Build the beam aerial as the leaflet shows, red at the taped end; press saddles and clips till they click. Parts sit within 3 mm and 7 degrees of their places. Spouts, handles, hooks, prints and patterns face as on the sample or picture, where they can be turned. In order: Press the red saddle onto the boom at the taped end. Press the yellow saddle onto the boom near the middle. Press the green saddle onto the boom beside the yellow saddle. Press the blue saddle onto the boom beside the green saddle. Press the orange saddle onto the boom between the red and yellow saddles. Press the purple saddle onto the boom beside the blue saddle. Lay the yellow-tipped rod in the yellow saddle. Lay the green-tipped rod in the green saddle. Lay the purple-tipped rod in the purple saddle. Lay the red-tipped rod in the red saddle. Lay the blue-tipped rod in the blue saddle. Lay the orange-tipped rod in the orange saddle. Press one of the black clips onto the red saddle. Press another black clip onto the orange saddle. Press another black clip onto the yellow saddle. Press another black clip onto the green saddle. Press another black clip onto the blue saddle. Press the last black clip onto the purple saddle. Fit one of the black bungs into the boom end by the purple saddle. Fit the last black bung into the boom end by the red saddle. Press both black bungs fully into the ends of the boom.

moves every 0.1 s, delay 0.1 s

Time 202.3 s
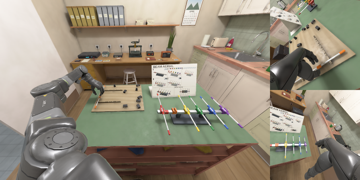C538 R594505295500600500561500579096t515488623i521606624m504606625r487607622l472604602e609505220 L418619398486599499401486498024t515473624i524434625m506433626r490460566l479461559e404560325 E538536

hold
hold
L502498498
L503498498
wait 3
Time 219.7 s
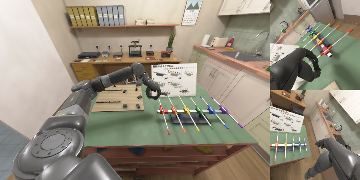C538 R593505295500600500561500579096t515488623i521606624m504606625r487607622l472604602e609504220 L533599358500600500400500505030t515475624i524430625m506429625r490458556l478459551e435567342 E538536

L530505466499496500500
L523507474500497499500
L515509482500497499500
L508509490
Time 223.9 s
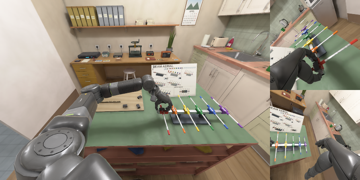C538 R593505295500600500561500579096t515488623i521606624m504606625r487607622l472604602e609504220 L542611349500600500400500502049t515486624i523422625m507421625r490460562l478460556e441573342 E538536

L499491500r500500502
L497484503500499500500r500500502l500500502
L492478511500496500500r500500502
L485476521500493500500l501500501
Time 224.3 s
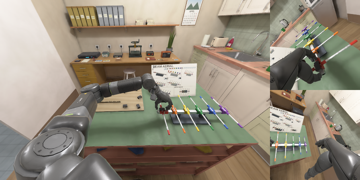C538 R593505295500600500561500579096t515488623i521606624m504606625r487607622l472604602e609504220 L541607350500600500400500501048t515485624i523422625m507421625r490460565l478460559e441571342 E538536

L477482533500489500500
L471490541500486500500e479489497
L468499546500483500500
L467503546500483500500
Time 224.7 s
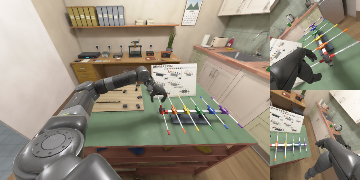C538 R593505295500600500561500579096t515488623i521606624m504606625r487607622l472604602e609504220 L532601363500600500401500485048t515485624i523422625m507421625r490460566l479460559e433567341 E538536

L468506546500483500500
L468507546500483501500
L469510545501484501500
L470513544501484500500
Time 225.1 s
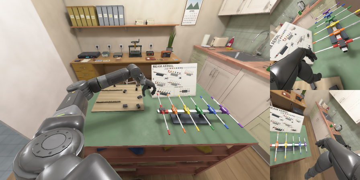C538 R593505295500600500561500579096t515488623i521606624m504606625r487607622l472604602e609504220 L517604384500600499408500460048t515485624i523422625m507421625r490460566l479460559e427566339 E538536

L473518538501485500500
L477520532501486500500
L484521522501489501500e497501498
L491520513501493500500e499502499
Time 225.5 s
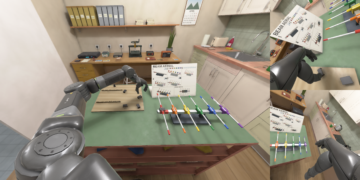C538 R593505295500600500561500579096t515488623i521606624m504606625r487607622l472604602e609504220 L508612397500600500417500445048t515485624i523422625m507421625r490460566l479460559e426568338 E538536

L496515505501496500500
L498511501
L500505499
hold
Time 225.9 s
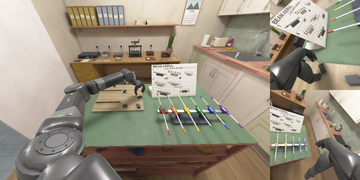C538 R593505295500600500561500579096t515488623i521606624m504606625r487607622l472604602e609504220 L507618400500600500420500440048t515485624i523422625m507421625r490460566l479460559e426569338 E538536

hold
hold
L501505498
L501512498500501500500
L501518498
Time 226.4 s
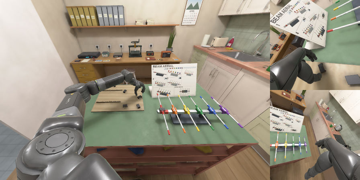C538 R593505295500600500561500579096t515488623i521606624m504606625r487607622l472604602e609504220 L507620400500600500420500440048t515485624i523422625m507421625r490460566l479460559e426570338 E538536

L501519499
L500517499
L500511498
L500504498
